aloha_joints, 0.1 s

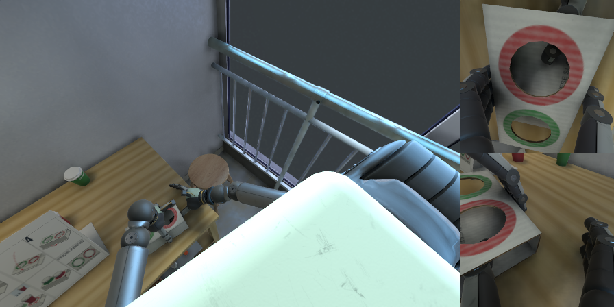R joints 5 19 -37 72 -23 5 89, 502 -1 26, 52 74 -43, 85 -51 15, 126, tips 0 -75 145, 23 74 147, 0 74 147, -23 74 147. L joints 0 6 -28 94 -3 -83 35, 447 85 37, 15 1 -99, -99 -7 -15, 126, tips 0 79 144, 23 -64 147, 0 -65 147, -23 -66 147. Torso joints 905. Base. Camera 109 -42 841, 48 -32 -82, -55 -83 0
[-0.003, 0.096, -0.485, 1.633, -0.056, -1.456, 0.617, 1.00, 0.000, 0.079, 0.144, 0.023, -0.064, 0.147, 0.000, -0.065, 0.147, -0.023, -0.066, 0.147, 0.089, 0.340, -0.647, 1.249, -0.408, 0.095, 1.546, 1.00, 0.000, -0.075, 0.145, 0.023, 0.074, 0.147, 0.000, 0.074, 0.147, -0.023, 0.074, 0.147, 0.905, 0.000, 0.000, 0.000]

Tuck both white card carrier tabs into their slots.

[0.000, 0.098, -0.487, 1.630, -0.054, -1.451, 0.619, 1.00, 0.000, 0.074, 0.146, 0.023, -0.072, 0.147, 0.000, -0.072, 0.147, -0.023, -0.072, 0.147, 0.078, 0.325, -0.667, 1.225, -0.337, 0.088, 1.464, 0.93, 0.000, -0.067, 0.148, 0.023, 0.074, 0.147, 0.000, 0.074, 0.147, -0.023, 0.074, 0.147, 0.904, 0.000, 0.000, 0.000]
